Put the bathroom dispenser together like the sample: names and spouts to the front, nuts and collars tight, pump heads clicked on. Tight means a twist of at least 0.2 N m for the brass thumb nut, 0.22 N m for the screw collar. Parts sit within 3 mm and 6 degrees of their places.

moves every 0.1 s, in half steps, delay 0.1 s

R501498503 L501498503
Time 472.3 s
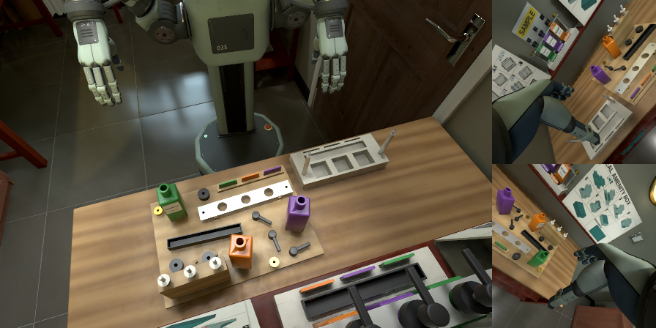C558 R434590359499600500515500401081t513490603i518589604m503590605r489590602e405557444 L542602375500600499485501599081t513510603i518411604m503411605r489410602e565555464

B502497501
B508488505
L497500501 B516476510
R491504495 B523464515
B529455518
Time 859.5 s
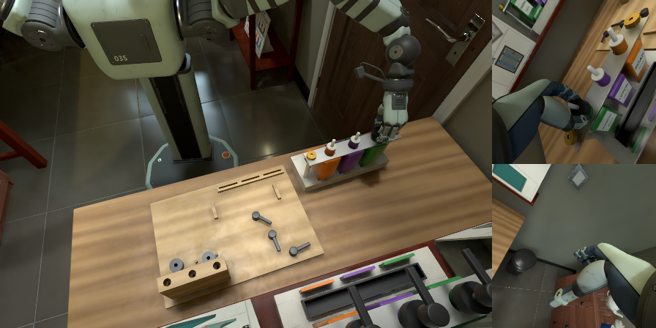C558 R345570322500600500477500403081t513490603i518589604m503590605r489590602e330537406 L587643364500600500509500600028t513481605i519441606m505442605r492466549e537563411

L497500501500576500500t501496500i500502500m500501500e544606541
L500498504499566497500t501500500i500499500m500499500r500500501
L499496504500562500500i500499500r500501501e512554502
L497496503500546500500t499500500i500499500m500498500
L493496502499506502500t499501500i500499500e501506498
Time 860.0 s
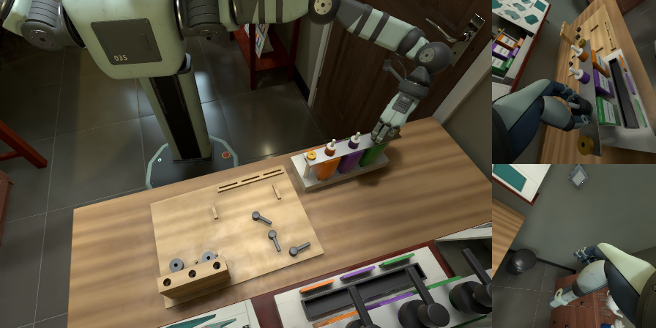C558 R345570322500600500477500403081t513490603i518589604m503590605r489590602e329537406 L588643364501600500566500576031t514483605i520439606m505441605r492466549e546586418

L497498501501466498500t499503500i500498500m500497500e502490505
L495498502500448500500t499506499i500494500m500493500r500500502
L491498501499444502500m500493500r500500504
L492496499499438502500r500500504
L496494500498434499500r500500504
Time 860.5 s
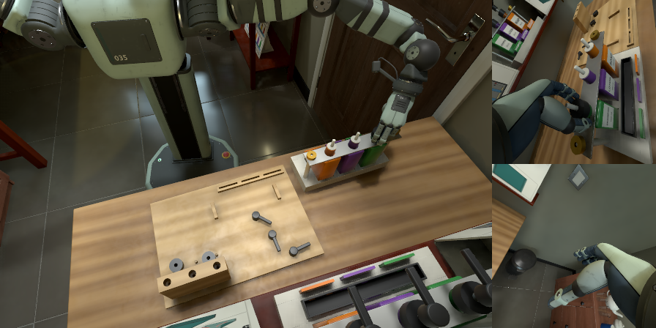C558 R345570323500600500477500403081t513490603i518589604m503590605r489590602e329537406 L587644364500600500532500595043t513489604i520433606m505433605r492466552e543575414

L500494504498430499500e451422445
L500498504500418500500r500500502
L500500504500400500500t499499501i500501500m500501500
L499498504501390498500t499495501i500505500m500504500
L497498503501388498500t500492500i500508500m500508500
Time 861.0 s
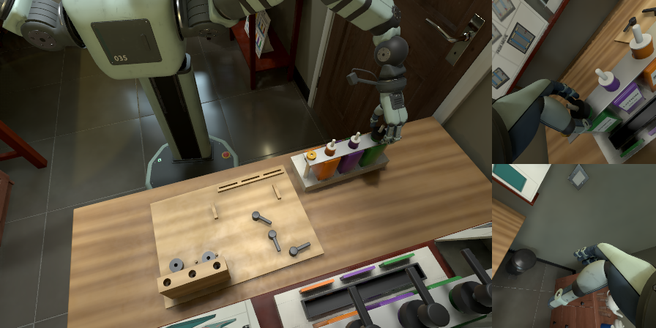C558 R345570323500600500477500403081t513490603i518589604m503590605r489590602e329537406 L588643365500600500453500589042t512488605i520434606m505433605r492467555e526555399

L496500500501386498500t500489500m500510500
L496500500501388498500t500495500i500506500m500505500
L497500501501450498500t500500499m500501500
L499500502502540501500t502496499i500504499m500503499
L502502505501596503500t502491498i499505499m500505498r500500498
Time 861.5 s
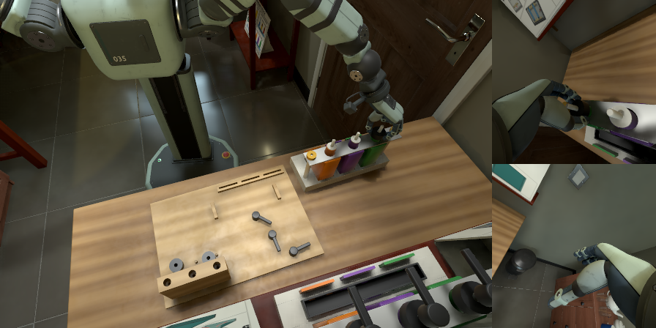C558 R345570322500600500477500403081t513490603i518589604m503590605r489590602e329537406 L587643364501600500411501546030t512483605i520441606m505439606r492467555e512551388

L500500504499614502500t502488497i499506498m500507497
L499500502499618502500t499489497m500505498r500500497
L499500497500620500500t496489497i500508498m500506498
L498498499498610499500t493490498r500500498
L499500504498594499500t491490498i500505499r500500498e573588571
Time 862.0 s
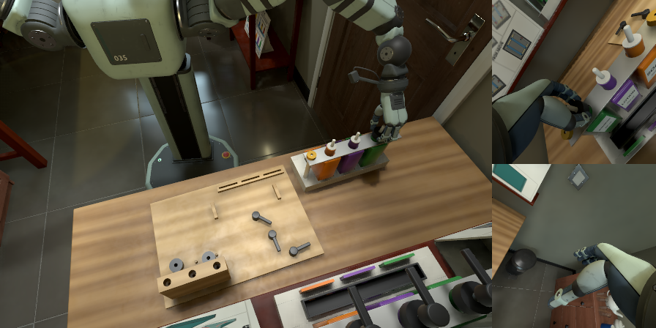C558 R345570323500600500477500403081t513490603i518589604m503590605r489590602e329537406 L587643364500600500499500600024t520479604i520445605m505442605r492466552e536564407

L501500503500584500500t492492498i500502499m501504499e563598571
L505500504501576498500t496498500i500499500m500502500r500500499e551602558
L511500504499568497500t499502500i500497500m500499500r500500501e531590536
L509498504498564499500t498504501i500497501e515562512
L503496503497554501500m500499499e504536495
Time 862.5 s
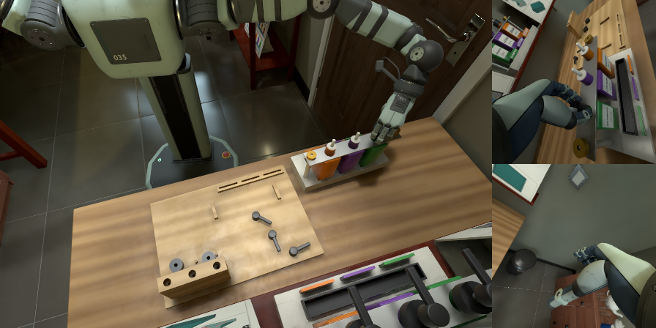C558 R345570323500600500477500403081t513490603i518589604m503590605r489590602e329537406 L587643364501600500560499580026t523480604i520442605m505440605r492466551e546585418

L499496504499514502500t497502500i500499500m500499500e503512499
L499498504501470498500t498503500i500498500m500498500e500494504
L499498504501448498500t497507500i500493500m500493501r500500501
L493498502499446502500t495508500i499491500m500492500r500500502
L494496500499442502500t494505500i499492500m500495500r500500503
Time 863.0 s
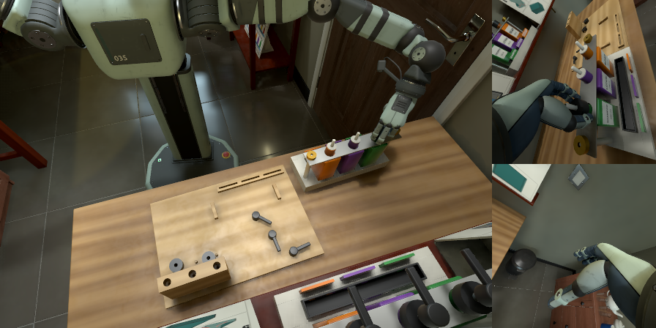C558 R345570323500600500477500403081t513490603i518589604m503590605r489590602e329537406 L588644364501600500544499590039t518487604i520435605m505434605r492466552e545581417

L496496500499438502500i500497500
L499494504498436499500t497500500r500500502e453422443
L499496504498428499500
L500498504501410498500t499500500
L499500504501392498500t499497500i500503500m501502500
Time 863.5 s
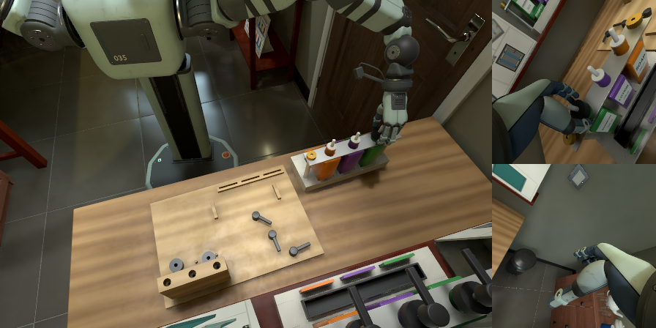C558 R345570323500600500477500403081t513490603i518589604m503590605r489590602e329537406 L587643364500600500481500598044t513489604i520432605m505432605r492467555e532560403

L497498503501386498500t499493500i500506500m501506500
L496498500501386498500t499490500i500509500m500509500
L496500500501386498500t500493500i500505500
L497500501501402498500m500501500
L497500501500444500500t502493498i499503499m500502499r500500498
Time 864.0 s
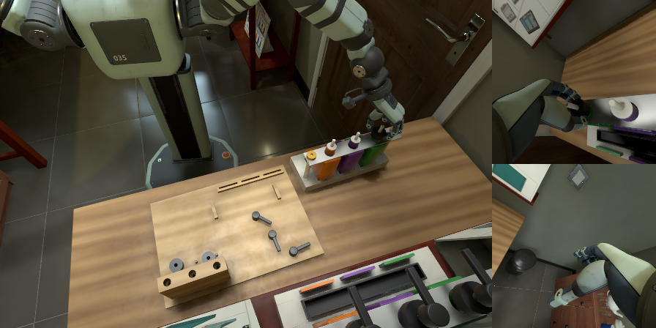C558 R345570322500600500477500403081t513490603i518589604m503590605r489590602e329537406 L587643365501600500411501545030t511482604i520439605m505440605r492467555e514551389

Lt503490498i499504499m500503499
L499500502500498500500i499505499r500500497
Lt503490498i499506499m500506499
Li499507499r500500498
L498500499500514500500r500500498
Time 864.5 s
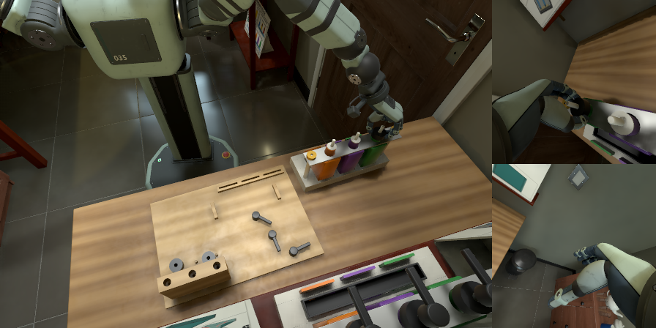C558 R345570323500600500477500403081t513490603i518589604m503590605r489590602e329537406 L587643365501600500405501530028t511481604i520440605m505440605r492466552e510551385

L498500499501552503500r500500498
L499500502501584503500
L499500502499598502500r500500498
L497500501497602501500t498490498m500503499
L496500499497602501500
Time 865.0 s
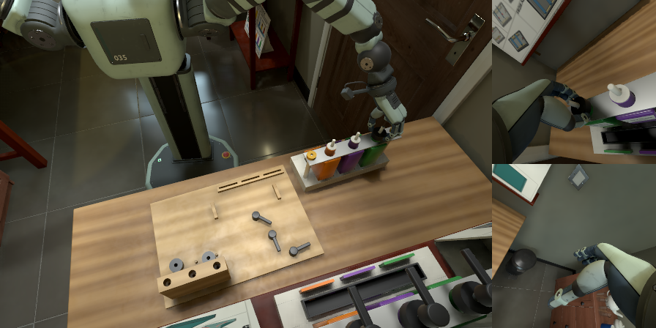C558 R346569323500600500478500403081t513490603i518589604m503590605r489590602e329537406 L588643365500600500445500583027t518480604i519439605m505442605r492466549e524554397

L496498500500602500500t493490498r500499499
L496498500500602500500
L497500501500598500500t495494499i500503499m501503499
L503500503498582499500t500499500i500498501m500501500r500501500e563596569
L506500502498570499500t501501500i500495501m499500500e548592565
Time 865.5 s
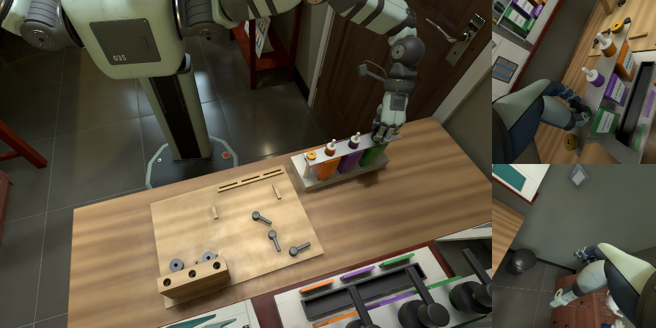C558 R345570323500600500477500403081t513490603i518589604m503590605r489590602e329537406 L586643364501600500528500596025t519479604i519443605m505440605r492466548e542573413

L506498502500552500500t500502500i500495501
L501496503500510500500t498502500m500499500e504510512
L496496499500470500500t498502500i500497500m500499500
L496492500500448500500t499505500i500495500m500496500
L497494503500436500500t499503500i500497500m500498500
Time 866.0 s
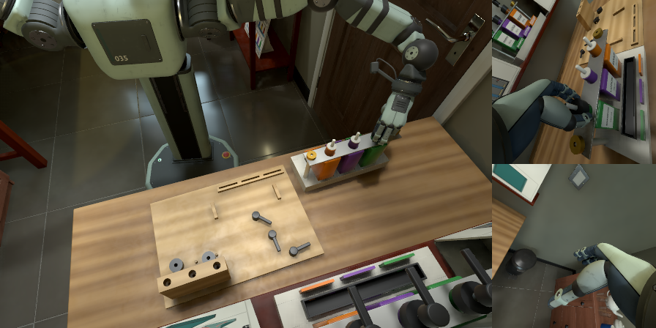C558 R345570322500600500477500403081t513490603i518589604m503590605r489590602e329537406 L587643364500600500529500596033t519483604i519437606m504438605r492467548e542573415

L499498504500420500500t498504500i500497500m500497500r500500502
L499498502500408500500t496503500m501498500r500500504
L499498502501404498500t496502500m501498500r500500505
L497498503501426498500t496501500r500500504
L497498503501464498500m500499500r500500503
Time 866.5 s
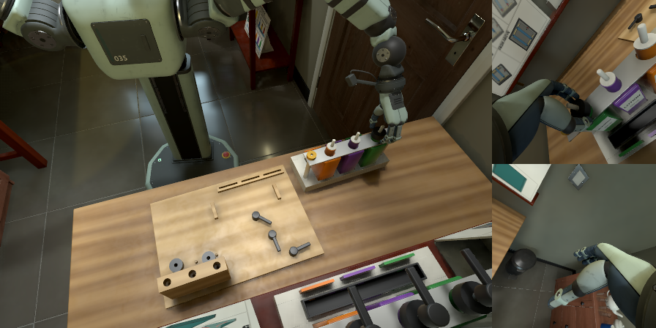C558 R345570322500600500477500403081t513490603i518589604m503590605r489590602e330537406 L588643365500600500461500592040t515487604i519434606m505435605r492467553e530556406

L499500504500490500500
hold
Lt499500500
hold
hold
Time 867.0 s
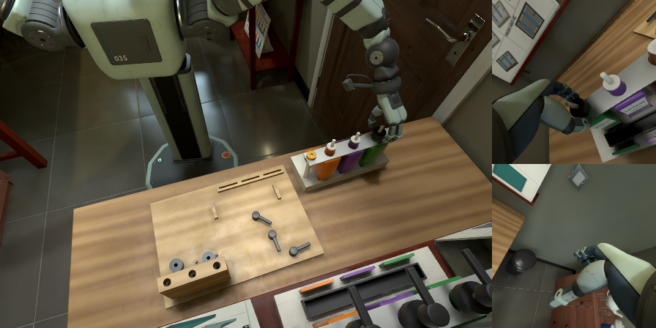C558 R345570323500600500477500403081t513490603i518589604m503590605r489590602e330537406 L588644365500600500452500588041t513487604i519434606m505434605r492467555e527553404

hold
hold
L499496502
L499494502
hold
hold
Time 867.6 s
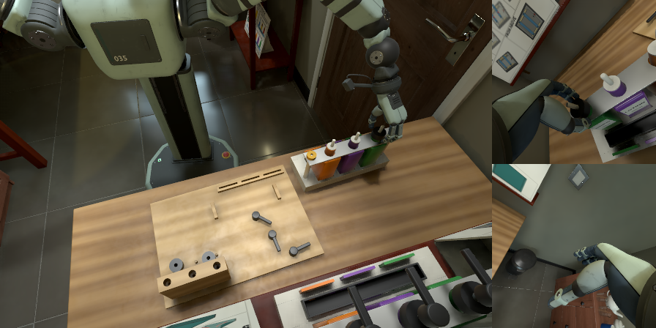C558 R345570323500600500477500403081t513490603i518589604m503590605r489590602e330537406 L588643365500600500453500588041t513487604i519434606m505434605r492467555e527553404

hold
L497498501t500496500i500504500m500503500
L496496500t500493500i500507500m500507500
L496496500500502500500t500493500i500506500m500510500
Lt500496500i500506500m500505500
L499498502498504499500t500499500i500502500m500500499
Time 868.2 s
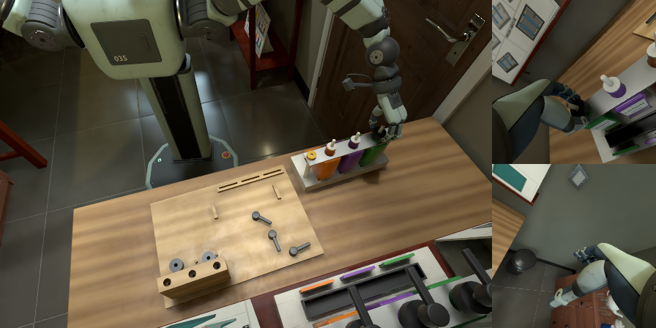C558 R345570322500600500477500403081t513490603i518589604m503590605r489590602e330537406 L587643365500600500453500588030t513483605i520440606m505440606r492467555e527553404

L499498502498508499500t501490498i500505499m500503498
L499498502500526500500t502480495i499509497m500508497r500500498
L499498502500546500500t502474492i499512496m500512496
L499498502500556500500t501476492i499513496r500500497
L499498502500558500500t499475492i499514496m500511496
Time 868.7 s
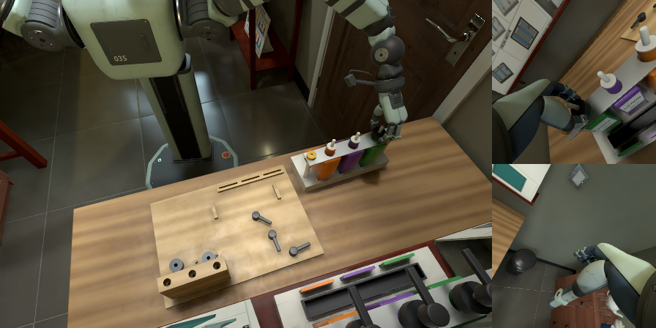C558 R345570322500600500477500403081t513490603i518589604m503590605r489590602e330537406 L587643364500600500475500597026t516480604i520441605m505442605r492467553e532558408

L496498500500558500500r500500498
L496498500500556500500t493476492r500500498
L495498502500536500500
L495498502500516500500t489477491m501509497r500500498
hold
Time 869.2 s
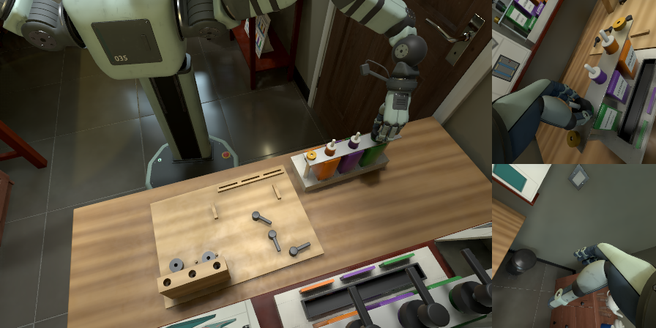C558 R346570323500600500477500403081t513490603i518589604m503590605r489590602e329537406 L588643364501600500515500599024t522479604i520441605m504444604r492467550e540567413

Lt486477491i499514496r500499498
L495496502499500502500t494482495i499511498m501507498
L497496501499494502500t497494499i500503499m500503499r500500501
L497498501500486500500t501500500i500499500m500500499
L497498503501482498500t500501500m500499500
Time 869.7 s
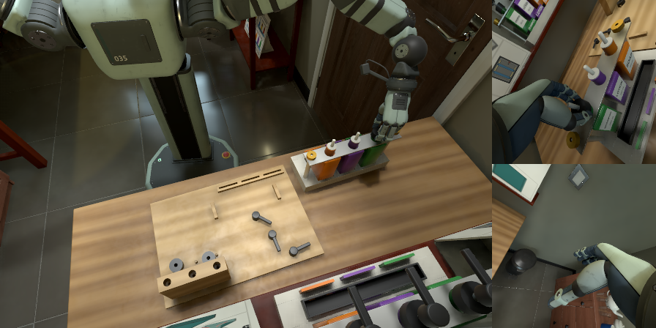C558 R345570322500600500477500403081t513490603i518589604m503590605r489590602e329537406 L588643364500600500514500599025t522480604i520441605m504443605r492466548e539567413

L497496503500476500500i500499500
L497496501500458500500i500498500m500499500
L497498501500444500500t491500500i500501500m501498500r500500506
L497498503501460498500i500504500
Lt493500500
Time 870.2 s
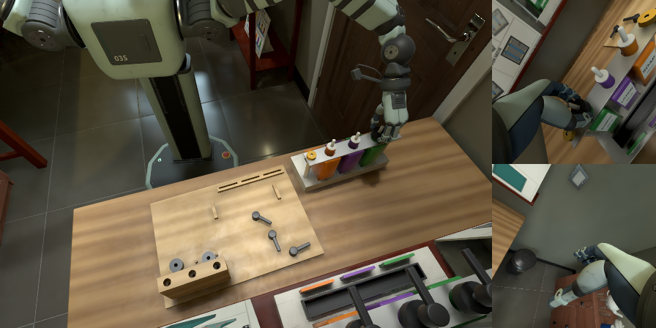C558 R345570323500600500477500403081t513490603i518589604m503590605r489590602e329537406 L587643364500600500483500598030t520482604i520439605m504440605r492467551e533559408

Lt498499500i500499500
L501498503500502500500t501488498i499502499m500504499r500500499
L499498502500504500500t502479495i499507498m500508498r500500497
L497498501500508500500t503474492i499512497m500512497
L497498501498520499500t502477492m500512496r500500497
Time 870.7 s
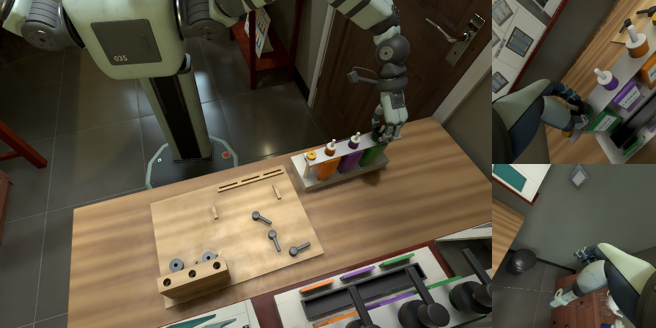C558 R345570323500600500477500403081t513490603i518589604m503590605r489590602e330537406 L587643365500600500478500597027t515480604i520441605m505439605r492466553e532558407

L499498502498532499500t502477492i498514496m500513495
L499498502500540500500r500500498
L499498502500538500500t499477492m500512496r500500498
L497498501500524500500
L497498503500510500500t495477492m500510497r500500498
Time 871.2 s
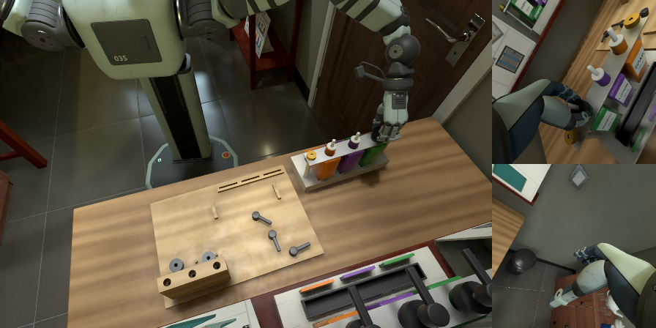C558 R345570323500600500477500403081t513490603i518589604m503590605r489590602e330537406 L588643365501600500506500600025t520479604i519441605m505442604r492466550e538565411

hold
hold
L497496501500496500500t497483495i500510498m501507498r500499499
L497496501500490500500t498494499i500503499m500503499r500499500
L497498501500486500500t500501500i500499500m500499500r500500501
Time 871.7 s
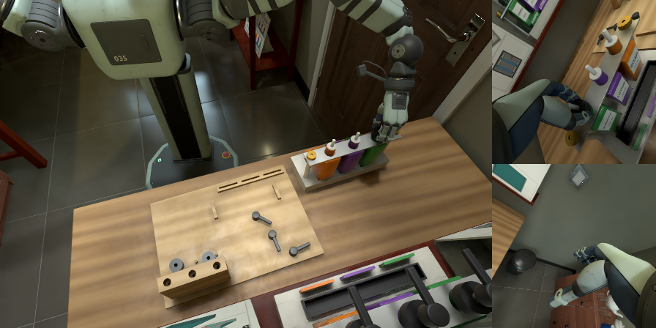C558 R345570323500600500477500403081t513490603i518589604m503590605r489590602e329537406 L588643365501600500505500600025t521479604i519441605m505442605r492466548e537564411

L497498501500486500500
L497498503500488500500i500499500m500499500
L499498504500490500500t500500499i500499500m500499500
L499498502t500502500i500497500m500497500
Lt497507500i500493500m500493500r500500502
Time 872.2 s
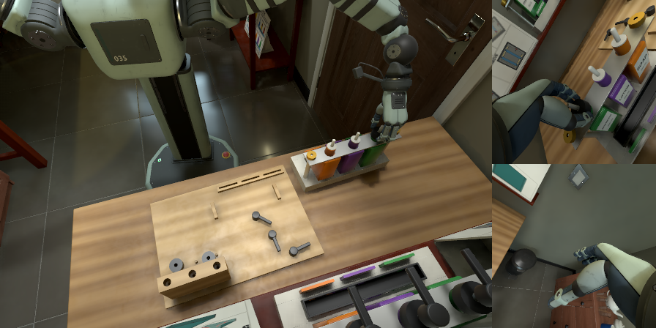C558 R345570323500600500477500403081t513490603i518589604m503590605r489590602e330537406 L588643365500600500494500600030t521482604i519439605m504439605r492466549e535561409

Lt495508500m501493500r500500504
Lt494505500r500500504
L497494501t495502500r500500504
L497478501i501500500
L497458501t498501500i501499500m500499500
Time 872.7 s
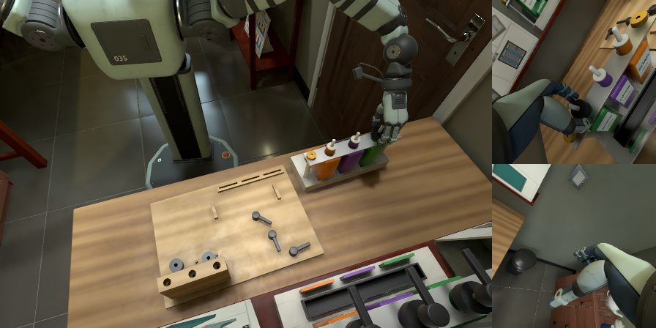C558 R345570323500600500477500403081t513490603i518589604m503590605r489590602e330537406 L587643364500600500494500600044t515489604i519433605m505432605r492466554e535561409

L497434501t499502500i500497500m500498500
L493418502498498499500
L469430492497492501500
L438454483495486502500
L416488472492480503500
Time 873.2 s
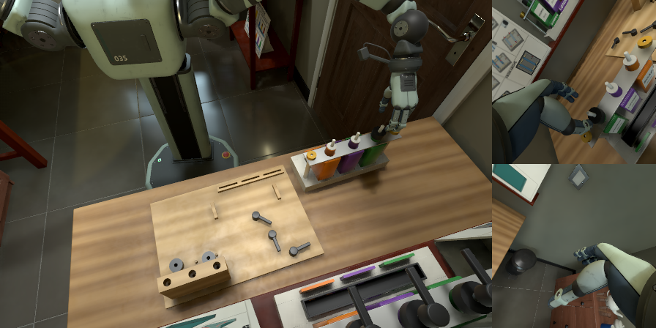C558 R345570323500600500477500403081t513490603i518589604m503590605r489590602e329537406 L584627363500600499491501600048t513491604i519430605m505430605r492466555e526549410

L403512469492476503500
L399528468494476504500
L398530469494476504500e429472451
L398530469493476506500e432480454
L399528468492476505500
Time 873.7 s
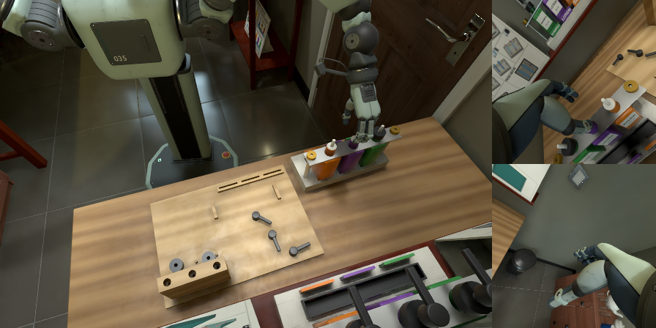C558 R345570322500600500477500403081t513490603i518589604m503590605r489590602e329537406 L559631354497600492470507595048t513491604i519430605m505430605r492466555e507539398

L402530460493476508500
L407530453493476508500
L412530445493474506500
L416530440493474506500
L417530436493476508500
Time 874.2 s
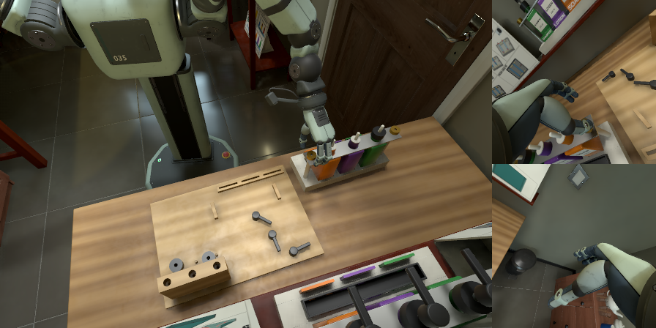C558 R345570323500600500477500403081t513490603i518589604m503590605r489590602e329537406 L534639342494599484449511585048t513491604i519430605m505430605r492466555e488540386

L417530436493476508500
L417530438493476508500
L417530438495476509500e410536467
L419530439494474510500e441526480
L419530437492474510500e473520485
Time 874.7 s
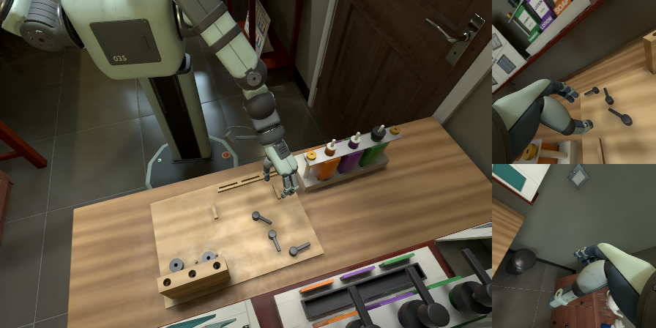C558 R345570322500600500477500403081t513490603i518589604m503590605r489590602e329537406 L512647324491597478431510572048t513491604i519430605m505430605r492466555e467548377

L419530437492474510500e493520484
L421530438494476510500e502528477
L419528437494476510500e500536472
L417530436494476510500e496546466
L417530438494476510500e485554466
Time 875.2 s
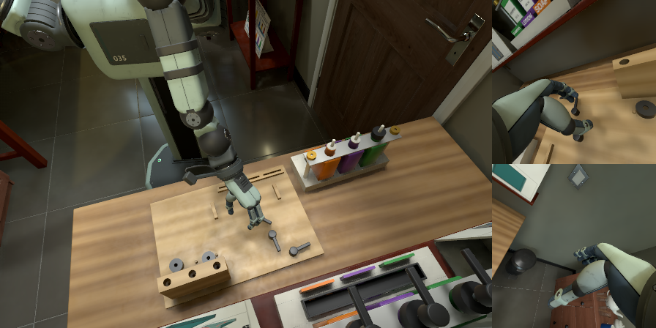C558 R345570322500600500477500403081t513490603i518589604m503590605r489590602e329537406 L490655307487594470416506554048t513491604i519430605m505430605r492466555e465555371

L422532440496478511500e486562465
L433538451496480509500e482566468
L450542462497484507500
L472542478496492505500
L490534494e502540484
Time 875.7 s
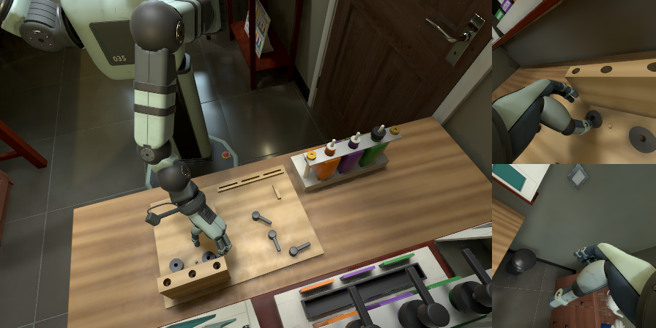C558 R345570322500600500477500403081t513490603i518589604m503590605r489590602e329537406 L473665293485592464408500539048t513491604i519430605m505430605r492466555e461570364

L499522502e515524489
L503510503e512516492
L504504501e506510496
Le503506497
hold
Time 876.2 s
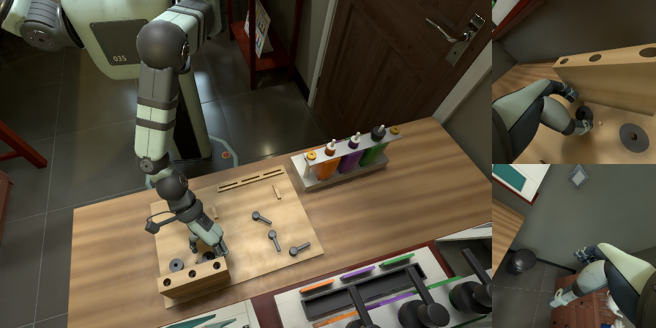C558 R345570323500600500477500403081t513490603i518589604m503590605r489590602e329537406 L472669293485592464408500538048t513491604i519430605m505430605r492466555e463573363

L501498503
hold
hold
L503498503
L505498504
hold
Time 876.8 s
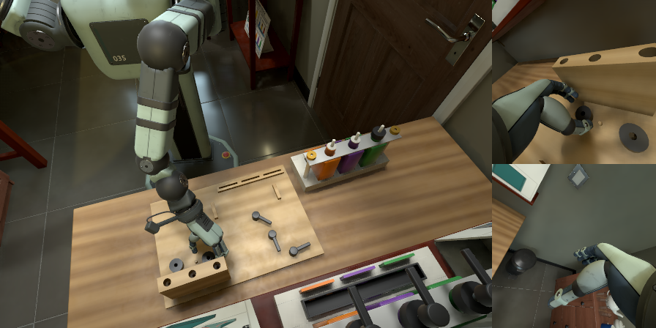C558 R345570322500600500477500403081t513490603i518589604m503590605r489590602e329537406 L472669293485592464408500539048t513491604i519430605m505430605r492466555e463573363

hold
hold
L504512501t499498500i500503500m500503500
L506524502t500494500m500502500
L505530504t500498500i500501500m500501500
L503526503t500496500i501503500m500503500
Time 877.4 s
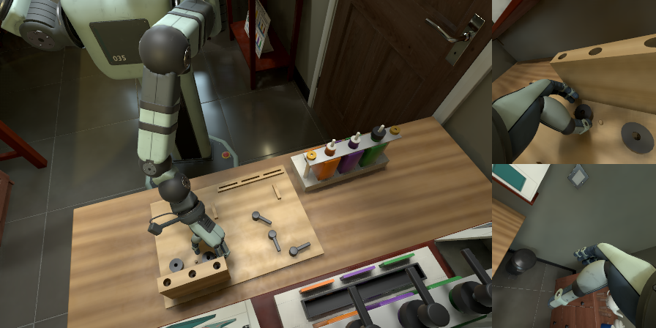C558 R345570322500600500477500403081t513490603i518589604m503590605r489590602e329537406 L473673293485592464408500538043t513487604i519432605m505432605r492466555e464576362

L501518503t500496500i501507500m500506500
L501510503i500510500m500509500
Lt500496500i500505500m500504500
Lt500497500i500504500m500504500
Lt499500500i500499500m500503500
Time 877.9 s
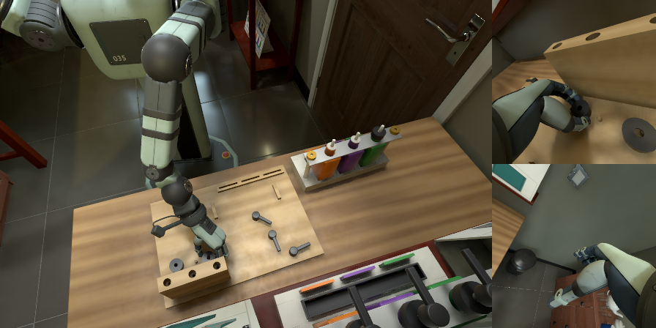C558 R345570322500600500477500403081t513490603i518589604m503590605r489590602e329537406 L473676293485592463408500539031t513483604i520440605m505440605r492466555e464579361

Lt500498500i500502500m500501500
Lt500496500r500500498
hold
Lt500494499i499503499m500503499r500500497
Lt500494499i499504499m500504499
Lt501493499i499505499r500500498
Lr500500498
L503490503t501492498m500504499r500500498
L506472507t501491498i500505499r500500498
